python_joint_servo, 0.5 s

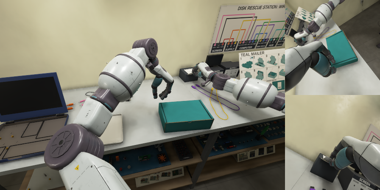R joints 108 40 -75 74 -9 -31 86, 1110 -257 96, 77 2 -64, 64 2 77, 0, tips 22 50 152, 29 66 155, 6 67 154. L joints 119 35 -63 84 98 -93 -38, 803 127 160, -2 21 -98, -6 98 21, 15, tips 21 -41 153, 30 -76 155, 6 -76 155. Torso joints 285. Base. Camera 248 325 586, 80 -16 -58, -21 -98 -2
right.servo_j([1.887, 0.692, -1.304, 1.284, -0.164, -0.535, 1.502])
right.gripper.move(0.000)
right.move_thumb(0.022, 0.050, 0.152)
right.move_index(0.029, 0.066, 0.155)
right.move_middle(0.006, 0.067, 0.154)
left.servo_j([2.082, 0.618, -1.104, 1.459, 1.711, -1.619, -0.657])
left.gripper.move(0.015)
left.move_thumb(0.021, -0.041, 0.153)
left.move_index(0.030, -0.076, 0.155)
left.move_middle(0.006, -0.076, 0.155)
torso.move(0.285)
base.move(0.000, 0.000, 0.000)

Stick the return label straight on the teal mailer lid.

right.servo_j([1.978, 0.771, -1.360, 1.427, -0.031, -0.615, 1.442])
right.move_thumb(0.023, 0.056, 0.151)
right.move_index(0.029, 0.061, 0.153)
right.move_middle(0.006, 0.065, 0.153)
left.servo_j([2.082, 0.619, -1.104, 1.461, 1.711, -1.619, -0.656])
left.move_thumb(0.021, -0.040, 0.153)
left.move_index(0.030, -0.075, 0.154)
